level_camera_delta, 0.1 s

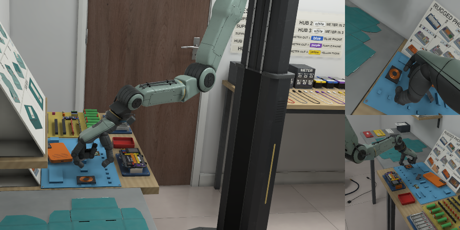R -209 660 1519, 4 99 -10, -97 2 -24, 36, tips 20 18 136, 20 94 138, 8 53 89, -13 48 80. Camera 705, 3 29 96, 100 -9 0

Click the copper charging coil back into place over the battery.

R485514475500500500500t500500500i500500500r500500499
